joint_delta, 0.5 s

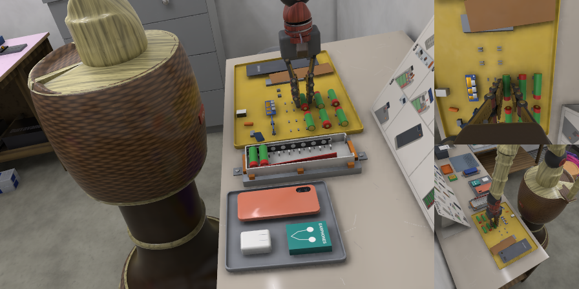R joints -9 22 40 106 2 12 -87, 458 70 789, 0 0 -100, 100 8 0, 17. Torso joints 257. Camera 435 -822 1314, -20 79 -58, 98 11 -19

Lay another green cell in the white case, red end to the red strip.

R501488496508499508499494
